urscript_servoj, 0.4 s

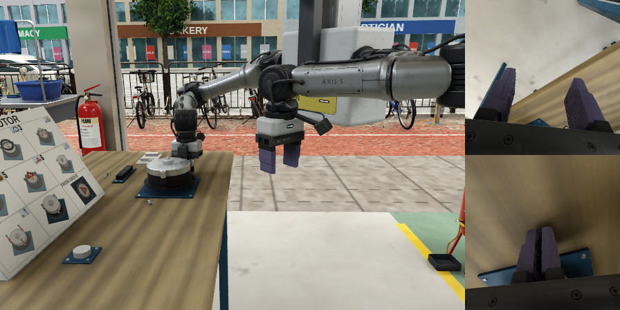R joints 57 58 -79 123 66 -85 20, 398 -255 20, 0 0 -100, -71 71 0, 4. L joints 94 57 -97 128 90 -86 -14, 407 235 169, 0 0 -100, 100 9 0, 60. Torso joints 333. Base. Camera 886 799 399, -52 -81 -27, -84 54 -1
servoj([1.0017, 1.0070, -1.3835, 2.1443, 1.1578, -1.4829, 0.3436]) # right
rq_move(243) # right
servoj([1.6429, 0.9920, -1.6857, 2.2305, 1.5693, -1.5051, -0.2443]) # left
rq_move(93) # left
set_torso([0.333])
set_base([0.000, 0.000, 0.0000])

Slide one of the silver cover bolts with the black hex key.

servoj([0.9841, 1.0733, -1.3839, 2.1840, 1.1537, -1.4581, 0.3062]) # right
rq_move(255) # right
set_base([0.000, 0.000, 0.0002])
